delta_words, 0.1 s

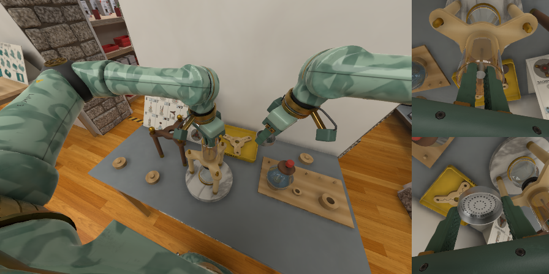R 184 297 292, -15 96 22, -81 0 -59, 56. L 12 339 301, 15 98 11, -60 0 80, 11. Base. Head 22 46. Camera 1350, 0 72 69, 100 0 0

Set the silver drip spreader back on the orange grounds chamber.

R right 0 tipaway 0 close 12 L down 1 away 1 tipaway 0 open 15
